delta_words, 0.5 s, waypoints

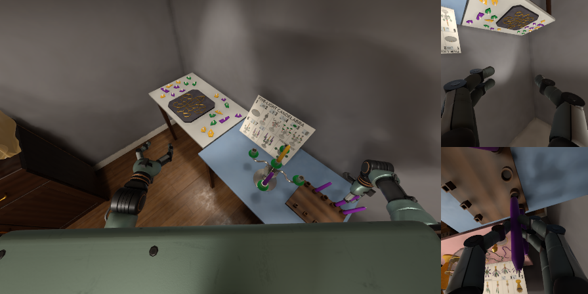R 644 761 172, 12 95 -28, 91 1 41, 6, tips 0 -12 145, 12 13 146, -12 8 146. L -253 506 325, 6 25 97, -98 -17 10, 68, tips 0 43 146, 12 -41 147, -12 -42 147. Base. Camera 1683, 0 84 54, 100 0 0

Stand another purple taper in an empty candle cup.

R left 77 up 85 away 45 tipaway 2 ccw 47 tipleft 16 close 6t500522489i500482492m500484492 L right 0 tipaway 0 open 1t500500500i500500500m500500500 B500500500
